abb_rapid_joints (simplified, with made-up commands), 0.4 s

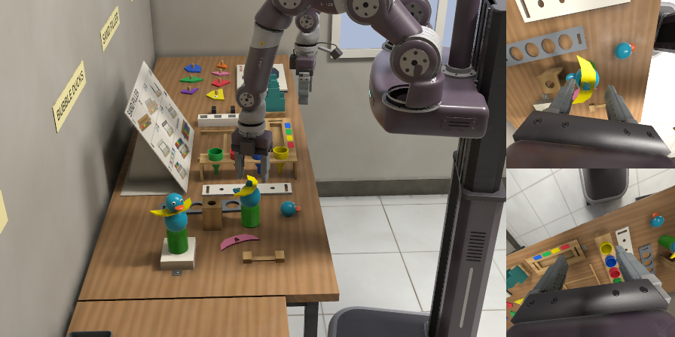R joints -3 15 35 119 1 11 3, 335 -172 252, 0 0 -100, 0 100 0, 88. L joints -7 44 31 89 0 15 89, 436 144 149, 0 0 -100, -99 14 0, 56. Torso joints 863. Base. Camera 177 1563 963, 16 -86 -48, -99 -17 -1
T_ROB_R: MoveAbsJ [-3.3,14.8,35.2,118.5,0.6,11.3,2.5], v10, fine, tool0;
T_ROB_R: g_MoveTo 87.8;
T_ROB_L: MoveAbsJ [-6.9,44.1,31.4,89.3,-0.4,15.3,89.0], v10, fine, tool0;
T_ROB_L: g_MoveTo 56.0;
Set_torso [862.5];
Set_base [0.0,0.0,0.0];

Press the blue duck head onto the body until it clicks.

T_ROB_R: MoveAbsJ [-3.4,14.9,35.2,118.4,0.5,11.4,2.6], v10, fine, tool0;
T_ROB_L: MoveAbsJ [-15.9,38.2,37.6,99.3,-0.3,5.4,71.3], v300, fine, tool0;
